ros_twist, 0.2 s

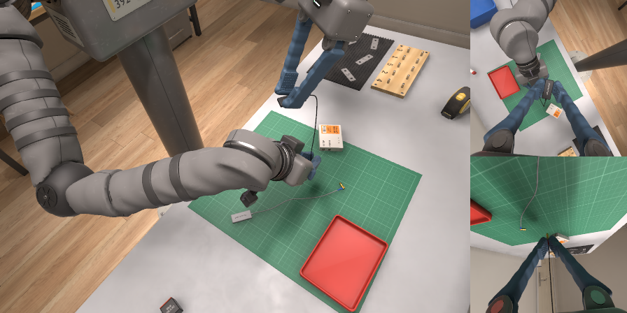R 557 4 65, 7 68 -73, -100 6 -4, 2. L 519 -32 266, -20 -32 -93, -85 53 0, 18. Camera 718 -331 594, -46 37 -81, 74 66 -12

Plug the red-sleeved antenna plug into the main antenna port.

right_twist: {linear: {x: 0.000, y: 0.000, z: 0.000}, angular: {x: 0.00, y: 0.00, z: 0.00}}
right_gripper: {position: 0.000}
left_twist: {linear: {x: 0.000, y: 0.000, z: 0.000}, angular: {x: 0.00, y: 0.00, z: 0.00}}
left_gripper: {position: 0.009}
